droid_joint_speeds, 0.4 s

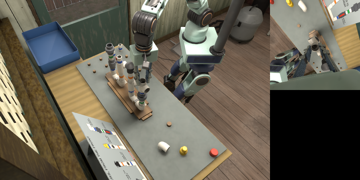R joints -35 31 30 78 -16 75 -46, 351 444 284, 0 1 -100, 94 35 1, 33. Torso joints 415. Base. Camera 362 1001 926, 3 -61 -79, -100 -3 -1

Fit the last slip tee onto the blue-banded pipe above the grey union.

[0.01, -0.05, 0.02, -0.04, 0.03, 0.09, -0.02, 0.58, 0.001, 0.000, 0.000, 0.000]
